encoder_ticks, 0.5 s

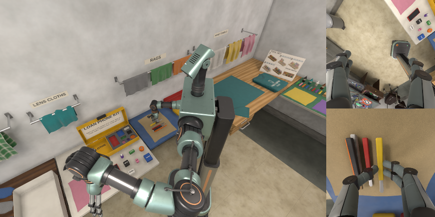R joints 0 19 80 20 -80 39, 404 -371 822, 0 0 -100, 73 -68 0, 9, tips 0 -13 145, 12 13 147, -12 13 147. L joints 19 106 100 -71 106 -80, 373 520 1396, 0 0 -100, 0 -100 0, 126, tips 0 75 145, 12 -74 147, -12 -74 147. Torso joints 894. Base. Camera 88 717 2072, 15 -71 -69, -98 -18 -3
2043,2267,2956,2273,1141,2497,9,0,-13,145,12,13,147,-12,13,147,2261,3256,3190,1243,3250,1141,126,0,75,145,12,-74,147,-12,-74,147,894,0,0,2048

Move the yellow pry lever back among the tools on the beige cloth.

1986,2252,3042,2255,1116,2527,0,0,-7,143,12,7,145,-12,7,145,2260,3257,3190,1244,3249,1141,126,0,75,145,12,-74,147,-12,-74,147,894,0,0,2048
